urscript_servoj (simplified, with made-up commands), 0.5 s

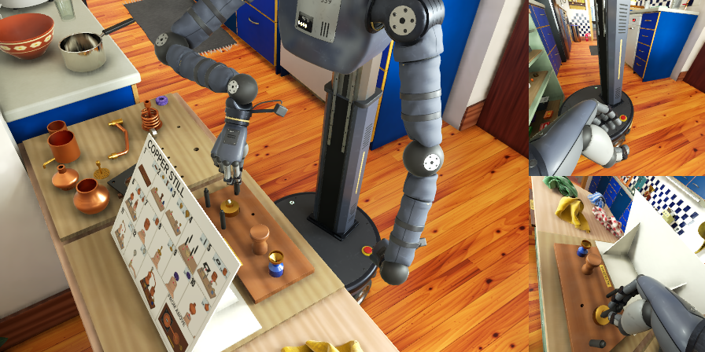R joints 53 24 -82 115 23 -79 64, 442 23 938, 0 0 -100, 91 41 0, 3, tips 15 37 124, 23 54 125, 6 55 125, -10 43 56, -22 41 51. L joints 9 26 -38 26 70 -80 -120, 113 367 584, -58 21 -79, 33 94 1, 37, tips 15 -21 124, 21 -72 126, 4 -73 125, -13 -73 121, -28 -75 109. Torso joints 797. Base. Camera 1017 637 1758, -53 -48 -70, -67 74 0
right: servoj([0.9188, 0.4177, -1.4379, 2.0036, 0.3970, -1.3823, 1.1172])
right: rq_move(247)
right: set_thumb([0.015, 0.037, 0.124])
right: set_index([0.023, 0.054, 0.125])
right: set_middle([0.006, 0.055, 0.125])
right: set_ring([-0.010, 0.043, 0.056])
right: set_little([-0.022, 0.041, 0.051])
left: servoj([0.1603, 0.4544, -0.6665, 0.4513, 1.2228, -1.4049, -2.0916])
left: rq_move(157)
left: set_thumb([0.015, -0.021, 0.124])
left: set_index([0.021, -0.072, 0.126])
left: set_middle([0.004, -0.073, 0.125])
left: set_ring([-0.013, -0.073, 0.121])
left: set_little([-0.028, -0.075, 0.109])
set_torso([0.797])
set_base([0.000, 0.000, 0.0000])

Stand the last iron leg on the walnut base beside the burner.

right: servoj([0.8628, 0.3004, -1.4939, 1.8549, 0.3207, -1.2850, 1.0846])
right: rq_move(255)
right: set_thumb([0.016, 0.053, 0.118])
right: set_index([0.021, 0.045, 0.122])
right: set_middle([0.005, 0.048, 0.121])
right: set_little([-0.021, 0.041, 0.052])
left: servoj([0.1614, 0.4534, -0.6668, 0.4490, 1.2227, -1.4048, -2.0928])
left: rq_move(156)
left: set_thumb([0.015, -0.020, 0.124])
left: set_index([0.021, -0.073, 0.125])
set_base([0.000, 0.000, -0.0002])
